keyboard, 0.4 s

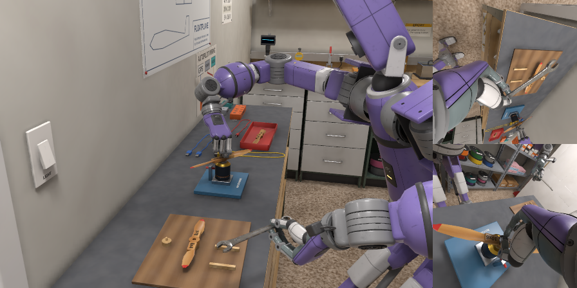R 22 479 1174, 0 100 1, 35 1 -94, 2, tips 18 34 106, 19 58 108, 7 45 63, -10 43 56. L 123 434 692, -53 0 84, 0 -100 0, 0, tips 16 -40 124, 24 -54 125, 6 -53 124, -10 -38 58. Base. Camera 583, 0 35 94, 100 -1 0

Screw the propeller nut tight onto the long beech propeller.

R> a1 w3 e43 x2
